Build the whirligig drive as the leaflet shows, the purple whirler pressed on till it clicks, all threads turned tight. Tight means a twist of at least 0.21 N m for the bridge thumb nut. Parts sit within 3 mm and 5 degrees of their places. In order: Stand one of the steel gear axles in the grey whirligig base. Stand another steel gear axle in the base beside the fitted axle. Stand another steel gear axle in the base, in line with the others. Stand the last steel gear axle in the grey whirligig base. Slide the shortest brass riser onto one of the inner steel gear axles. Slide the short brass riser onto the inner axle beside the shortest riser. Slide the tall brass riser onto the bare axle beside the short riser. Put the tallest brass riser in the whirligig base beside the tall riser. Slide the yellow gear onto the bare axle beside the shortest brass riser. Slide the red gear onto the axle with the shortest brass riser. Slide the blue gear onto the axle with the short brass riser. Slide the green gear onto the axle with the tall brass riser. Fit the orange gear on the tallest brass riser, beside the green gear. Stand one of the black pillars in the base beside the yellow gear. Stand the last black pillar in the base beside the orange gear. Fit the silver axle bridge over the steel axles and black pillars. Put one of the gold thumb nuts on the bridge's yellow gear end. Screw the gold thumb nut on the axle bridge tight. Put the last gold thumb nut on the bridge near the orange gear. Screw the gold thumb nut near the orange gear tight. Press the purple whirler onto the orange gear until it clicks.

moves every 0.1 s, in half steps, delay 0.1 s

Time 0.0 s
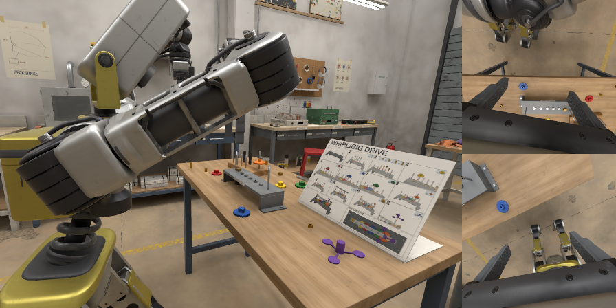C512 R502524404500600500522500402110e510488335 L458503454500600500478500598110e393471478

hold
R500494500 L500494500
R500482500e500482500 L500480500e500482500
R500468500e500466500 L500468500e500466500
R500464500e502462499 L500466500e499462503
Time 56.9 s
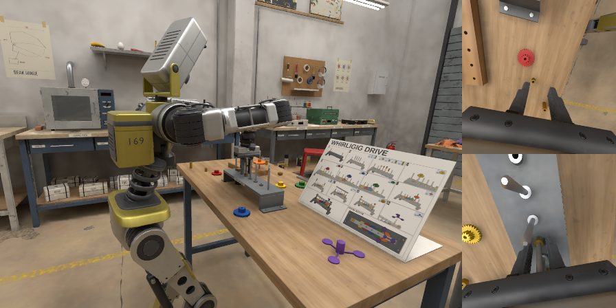C512 R520581512500600500409500459026e539508445 L469563571500600500409500459035e398502576

R500498500 L499502503
R500484500 L498510511
R500464500 L494522524
R500438500 L490546538
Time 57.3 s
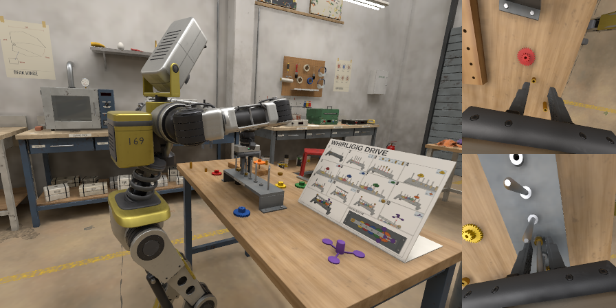C512 R520579512500600500409500459026e539507445 L469565572500600500409500459035e398502576

R502416495 L489566546
R514402480 L489580540
R528400460500500500503 L491582529
R546424434500502500500e515460424 L497564514
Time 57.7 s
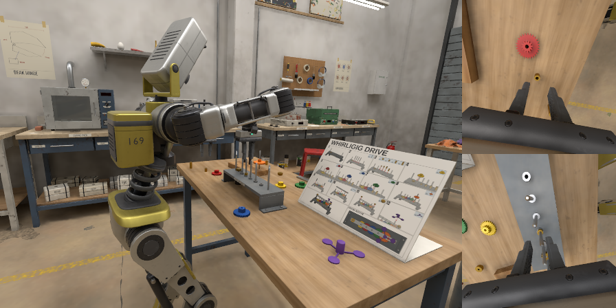C512 R522560509500600500409500459026e539499441 L467580581500600500409500459035e397507576

R561454414500506500500e520476408 L499540504
R567476403e520492397 L500518500
R568486401498506501504 L500506500
R568490401498506501500
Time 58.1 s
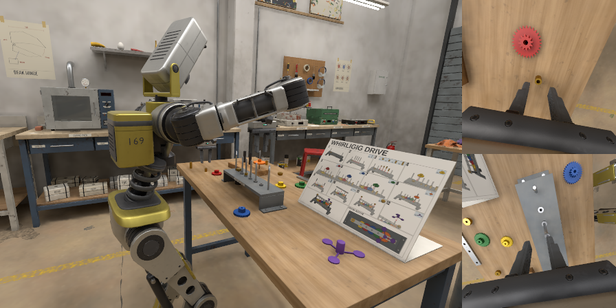C512 R535550490500600501408501462033e543493421 L466587582500600500409500459035e398509577

R568490401500504500500
R570490400500504500500
R570488400498506501504
R569488403498506501500e482508419
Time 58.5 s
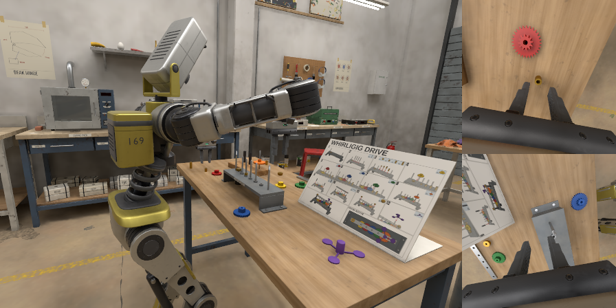C512 R549548471500600501406500465033e543497398 L466588582500600500409500459035e398509577

R569490403
R568490401499504498500
R570488400499506498504
R570488400498506501500
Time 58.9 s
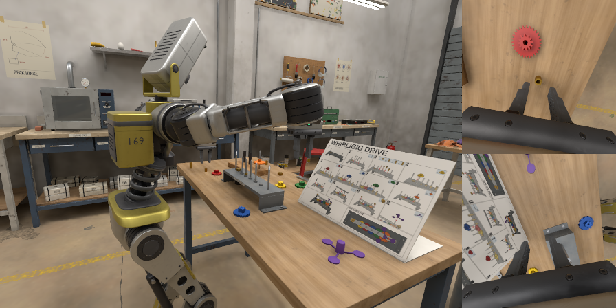C512 R566546446500600501405500469041e539500381 L466588582500600500409500459035e398509577

R569490403498506501500
R562492412
R553492423499504498500
R540494445
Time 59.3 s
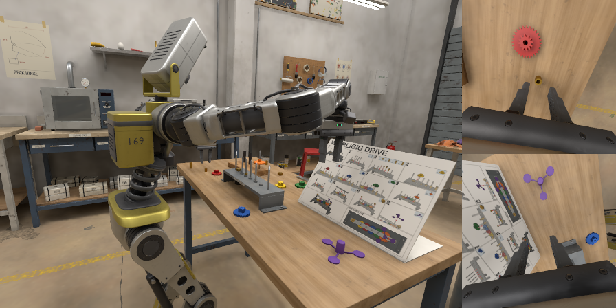C512 R580543426500600501404500472041e535504372 L466588582500600500409500459035e398509577

R526496465500502500503e496494495
R511498483 L500500500
R503498497
R500500500497500499500
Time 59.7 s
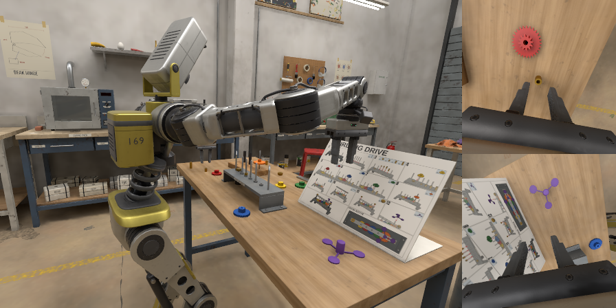C512 R585543419500600501404500474044e534503370 L466587582500600500409500459035e398509577

hold
hold
hold
L502512499e503512501
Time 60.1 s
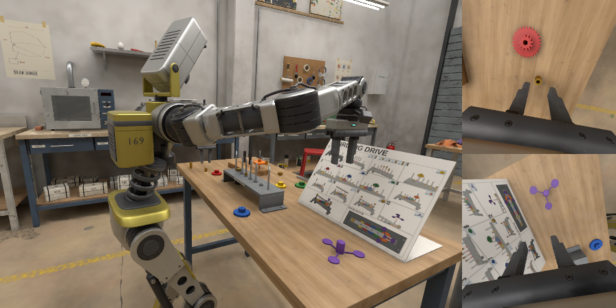C512 R585543419500600500404500474044e534503370 L466588582500600500409500459035e398509577

L503524501499500498500e501520502
L503538501e505518502
L502544499e514516503
L502536499
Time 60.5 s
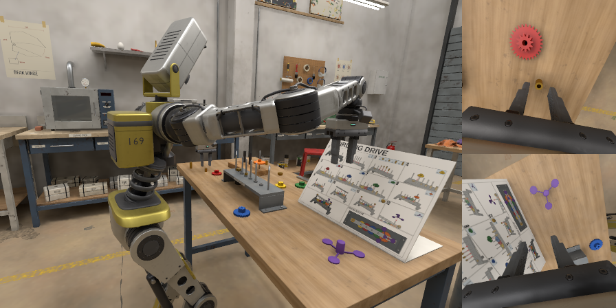C512 R585543419500600500404500474044e534503370 L467594582501600500409500459035e399512577

L500524500
L500518500
L500514500
L500508500
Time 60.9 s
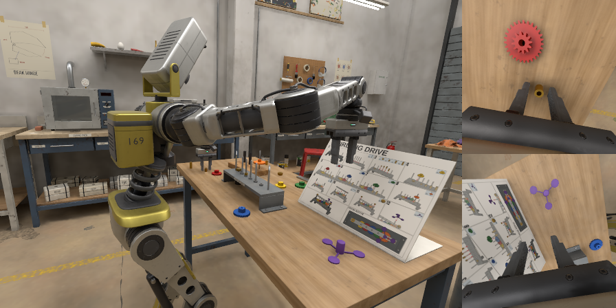C512 R585543419500600500404500474044e534503370 L467599582501600500409501459035e401514578

hold
hold
L500500500498500501465
hold
L500500500500500500500
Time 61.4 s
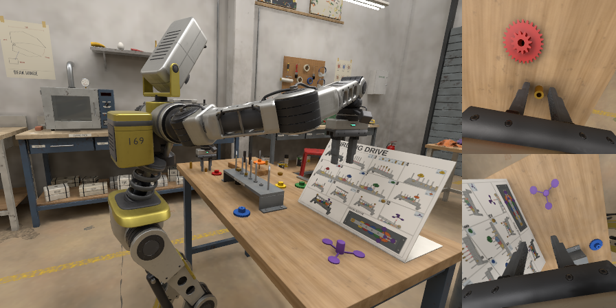C512 R585543419500600500404500474044e534503370 L467600582500600500409500459033e401515578

hold
hold
hold
L500482500
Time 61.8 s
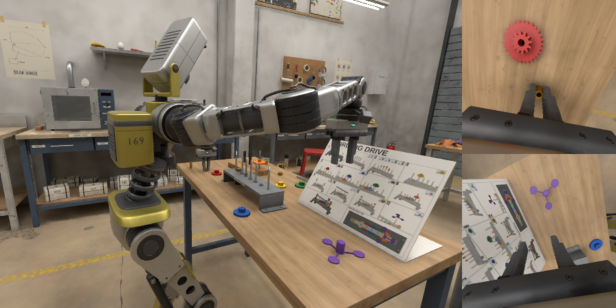C512 R585543419500600500404500474044e534503370 L467600582500600500409500459014e401515578

L500460500
R500500500 L501430497
L505406492
L520396474
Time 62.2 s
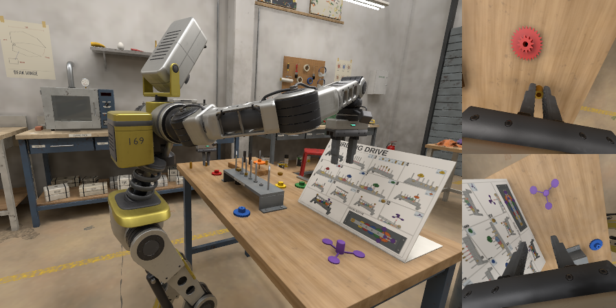C512 R585543419500600500404500474044e534503370 L467588582501600500409501459014e399513577

L536398453
L553416430e546460503
L564438413e568454501
L570452405
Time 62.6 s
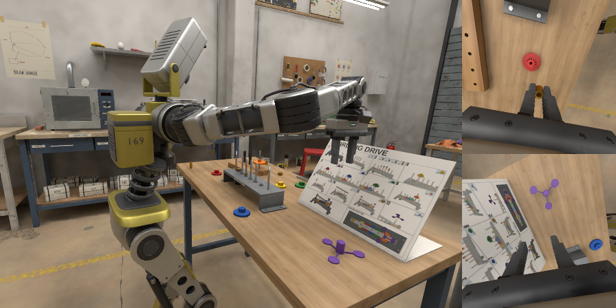C512 R585543419500600500404500474044e534503370 L476568570501600500409501459014e403506577

L571458402
L573460401
L574460403
L574460403e596462465
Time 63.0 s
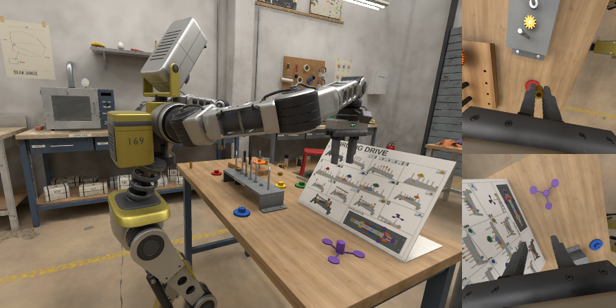C512 R585543419500600500404500474044e534503370 L490560551500600500409500459014e422498575

L573460401e594460455
L573460401499498498500e592466448
L574460403e589472440
L574462403
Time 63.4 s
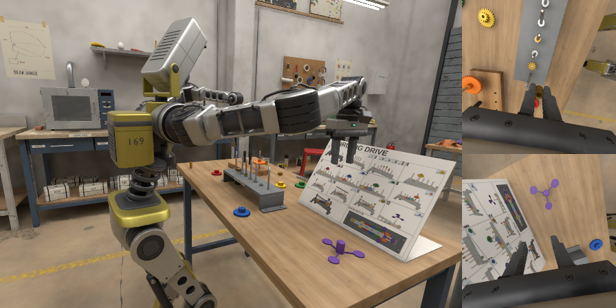C512 R585543419500600500404500474044e534503370 L508550527500600500409500458014e444490566

L572472404
L558508419
L542546440
L525554468
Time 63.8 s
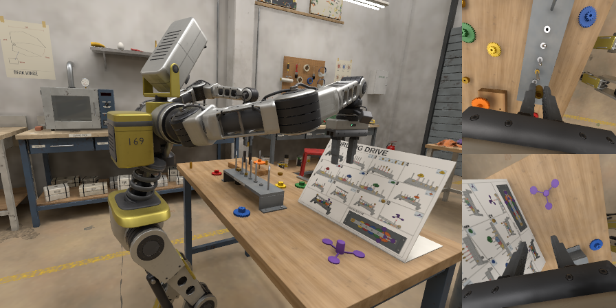C512 R585543419500600500404500474044e534503370 L522548507500600500409500458014e462487551

L509542490
L502522499
hold
hold
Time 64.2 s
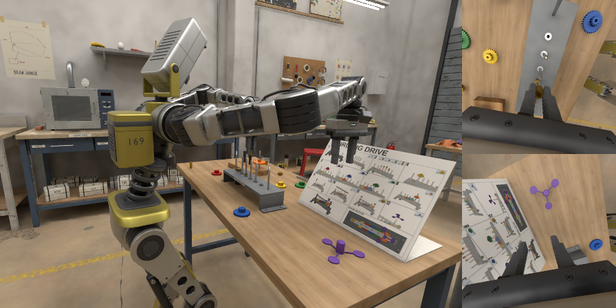C512 R585543419500600500404500474044e534503370 L524556505501600499409500458014e466492548

L502508493
L505516485
L505522485
L503522490
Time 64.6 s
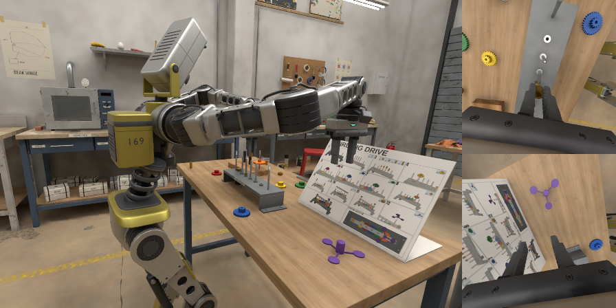C512 R585543419500600500404500474044e534504370 L525558503501600500409500458014e468493547

L501520496
L500518500
L500516500
L500514500
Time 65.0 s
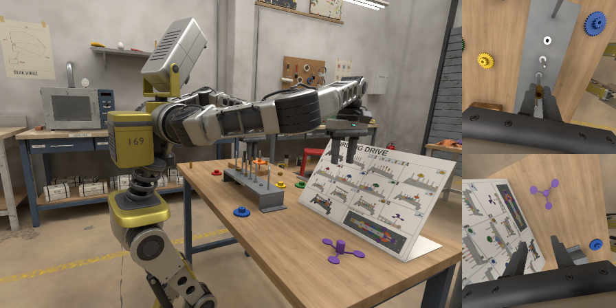C512 R585543419500600500404500474044e534504370 L525562502501600500409500458014e469495546

L500508500
hold
hold
L500512500
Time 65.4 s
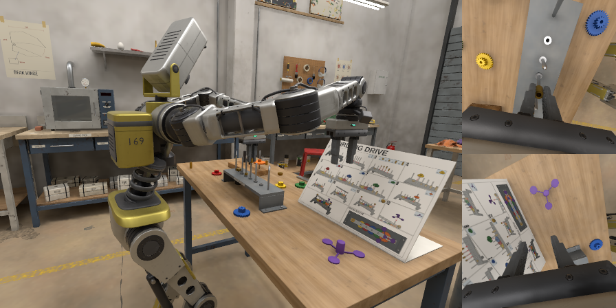C512 R585543419500600500404500474044e534504370 L525564502501600500409500458014e469496546

L500528500e504508499
L500546500e506516500
L500556500e508524499
L500556500
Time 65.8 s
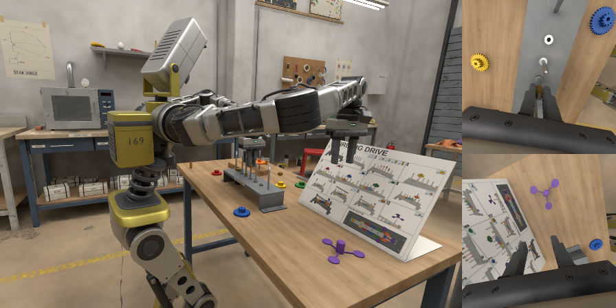C512 R585543419500600500404500474044e534503370 L525571502501600499409500458014e470498546

L500546500
L500534500
L499524498
L500512500
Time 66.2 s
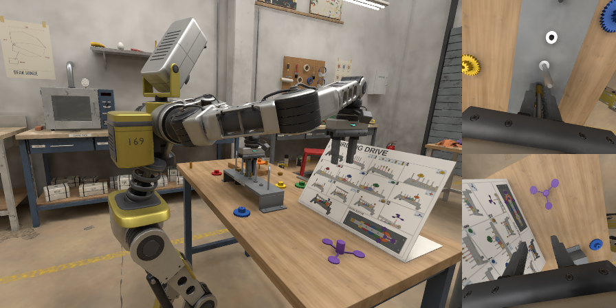C512 R585543419500600500404500474044e534504370 L525580502501600500409500458014e472503546

hold
hold
L500500500498500501512
hold
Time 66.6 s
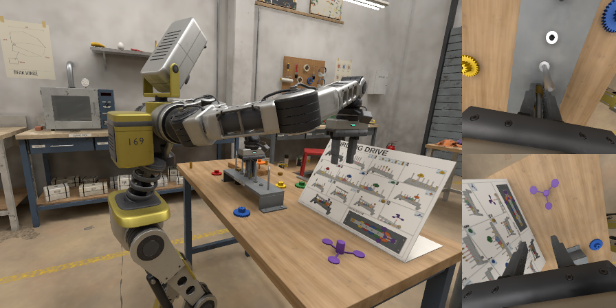C512 R585543419500600500404500474044e534504370 L525581502501600499409500458014e472504546

L500500500500500500500
L500500500
L500498500
L500482500
L500460500
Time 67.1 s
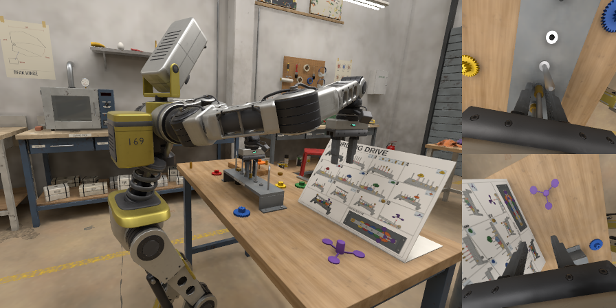C512 R585543419500600500404500474044e534504370 L525581502500600499409500458026e472504546

L500430500
L500406500
L499386504
L495380515500498500500
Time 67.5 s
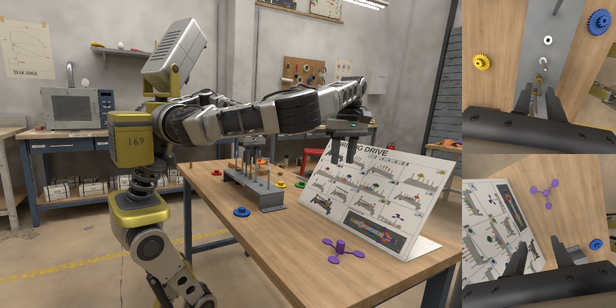C512 R585543419500600500404500474044e534504370 L525564502501600499409500458026e469497547

L483402540504490499500
L471434572508476497500e448454532
L461472597511460496500
L453504612512448493503
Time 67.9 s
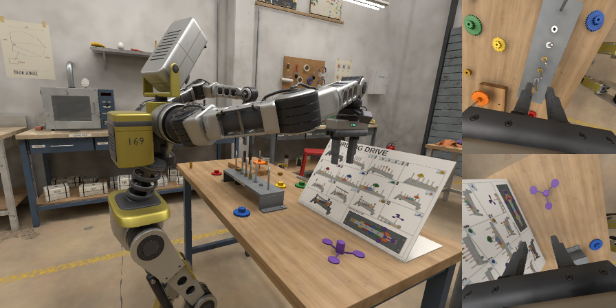C512 R585543419500600500404500474044e534503370 L520545514503600503415504447026e461486551

L452522619514448491500
L452524619514450491500
L452524619511452490500e423504545
L452524619510454488500
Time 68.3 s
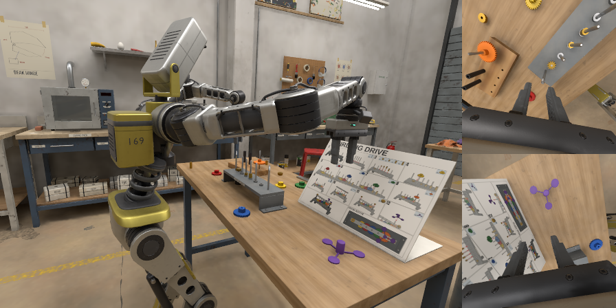C512 R585543419500600500404500474044e534503370 L511549536506599513439514422029e445485563

L450524620510454488500
L450524620512454485500
L452524619511454483500
L452524619509454484503e428522519
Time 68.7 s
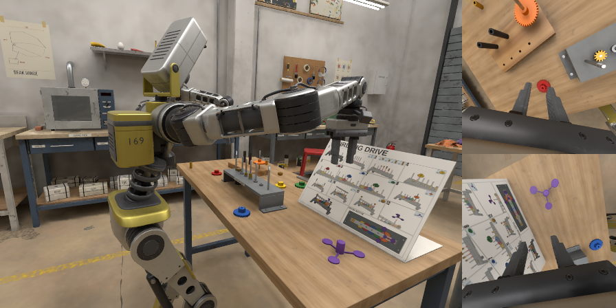C512 R585543419500600500404500474044e534503370 L499555566510596525476526407029e427489571

L452524619508454482500e430530517
L452522619510454480500e432548518
L451524618510456480500
L452522619509456478500
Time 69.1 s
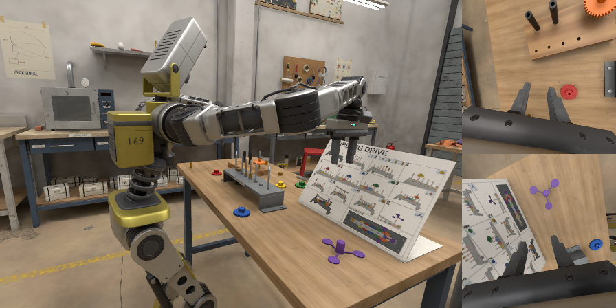C512 R585543419500600500404500474044e534503370 L488560592514593535514533407032e411496576

L452522619508456476500
L452524619506458476500
L452522619506458475500
L451522618507458472503
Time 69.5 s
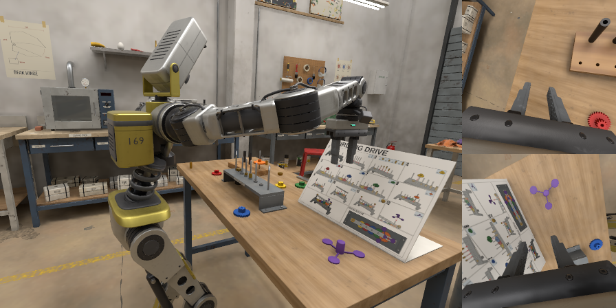C512 R585543419500600500404500474044e534503370 L478565619517588544549531419032e400505577

L451522618507460472500
L452522619507460472500
L454522619506460468500
L455522616506462468500
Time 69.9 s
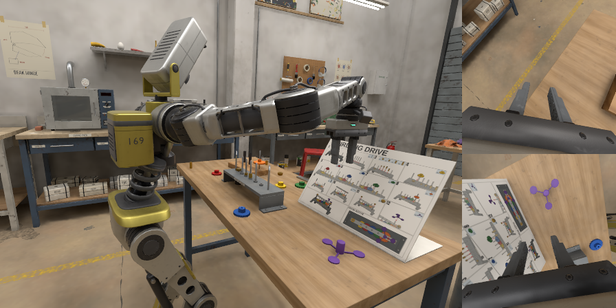C512 R585543419500600500404500474044e534503370 L467570645520582554577521440035e397510577

L456520609504466471500
L464516596505470473500
L475510571505478477500
L487506545503486486500
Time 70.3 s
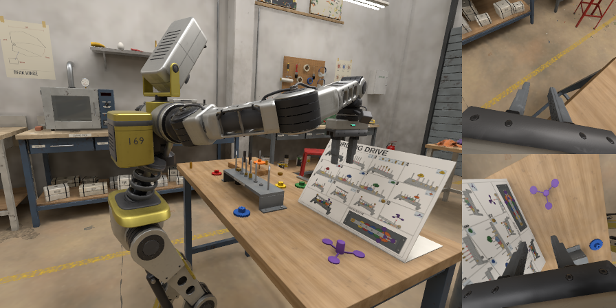C512 R585543419500600500404500474044e534503370 L457574668522576561592504462035e402515578

L497502520502494493500
hold
hold
hold
hold
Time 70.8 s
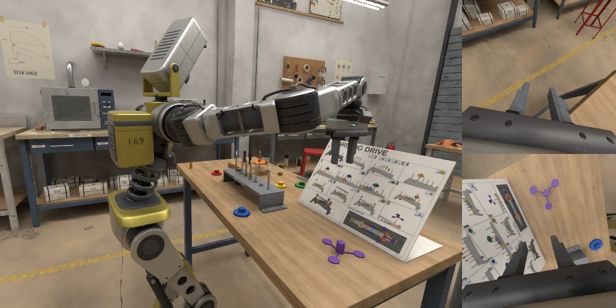C512 R585543419500600500404500474044e534503370 L456575672523574563594500466035e405517578

B500500497
B500500487
B500500473
L504500501 B500500459
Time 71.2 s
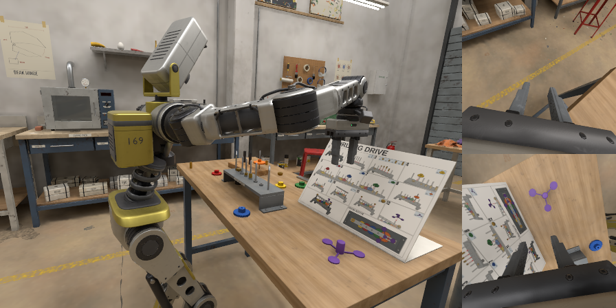C512 R584543415500600500403500476044e533503369 L461575671525574562593500463035e407517579

R501500496 L506500500 B500500447
B500500438
R499500498 B500500432
B500500428
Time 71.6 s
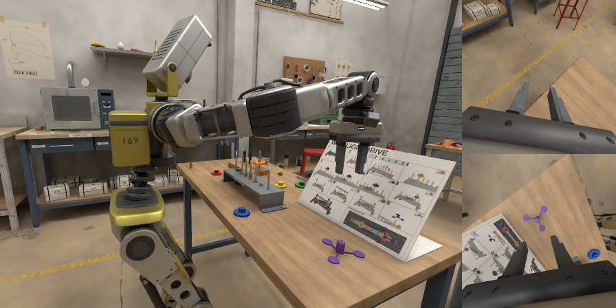C512 R576543390500600500400500493044e519503354 L499575663535574557585500448035e428517581

L502500499 B500500428
B500500431
B500500436
L498500501 B500500445
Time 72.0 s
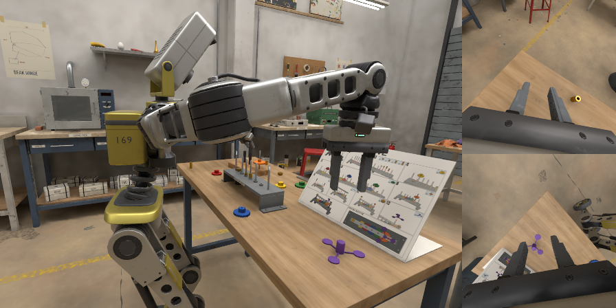C512 R559543360500600500401500514044e496503338 L543575643546574548572500431035e456517579

L496500501 B500500456
B500500469
R501500502 B500500482
R501500502500500500500 L499500503
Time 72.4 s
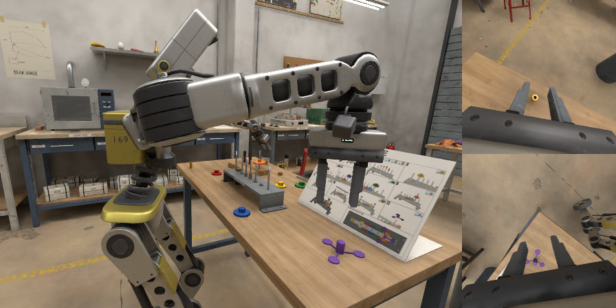C512 R547543345500600500404500526044e479503330 L566575628552574542563500423035e474517574

R503500503 L497500503
hold
R500500500
hold
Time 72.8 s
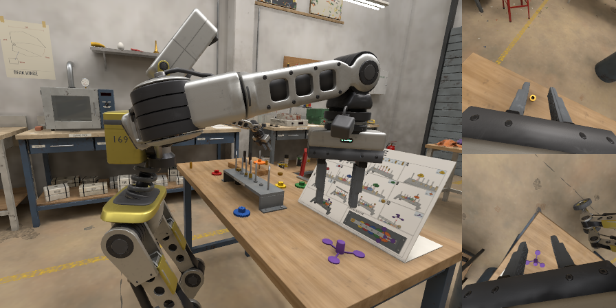C512 R547543345500600500404500527044e478503330 L566575628552574542563500422035e474517574

hold
hold
L500518500
L498534501
L498542501
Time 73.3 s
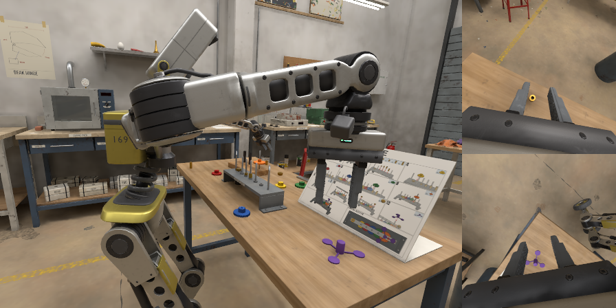C512 R547543345500600500404500527044e478503329 L566576628552574542563500422035e475517574

L500536500
L500522500
hold
hold
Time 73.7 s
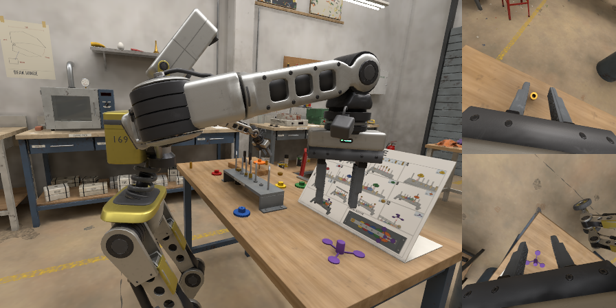C512 R547543345500600500404500527044e478503329 L566584628552574542563500422035e476521573

hold
L497512503
L493526505
L494540502
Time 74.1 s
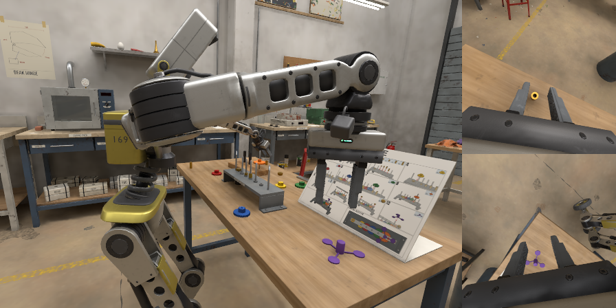C512 R547543345500600500404500527044e478503329 L565586629552574542563500422035e477521573

L498546501
L498540501
L500528500
L500518500
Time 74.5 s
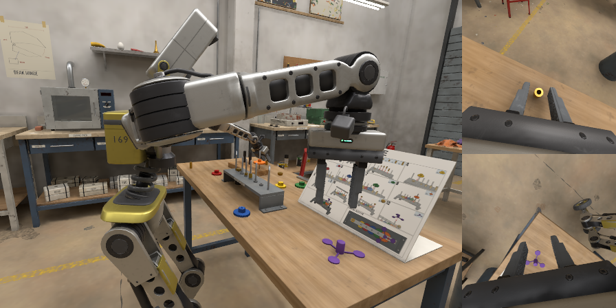C512 R547543345500600500404500527044e478503329 L565594629552574542563500422035e479526571

L500514500
hold
L500502500
hold
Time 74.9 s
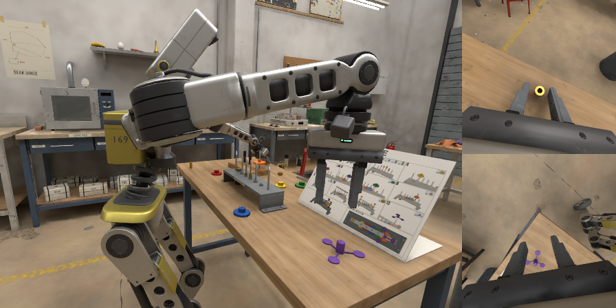C512 R547543345500600500404500527044e478503329 L565597629552574542563500422035e480528570

L500500500500500500465
hold
hold
hold
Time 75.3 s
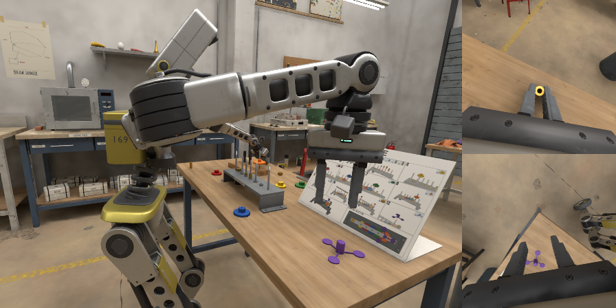C512 R547543345500600500404500527044e478503329 L565597629552574542563500422014e480528570

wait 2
L500484500
L501462497
L502436487
L502418471501502502500
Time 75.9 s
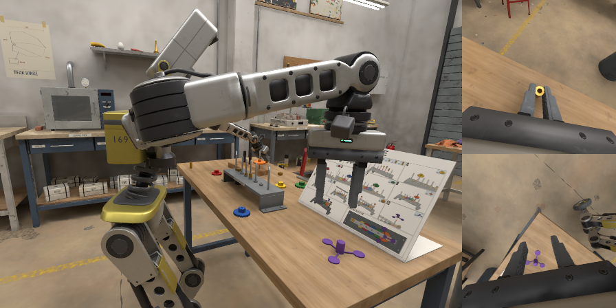C512 R547543345500600500404500527044e478503329 L565591628552574542563500422014e478525571

L503424454504516516500
L503444437505532530500
L504462422504548541500
L503472409504558545500
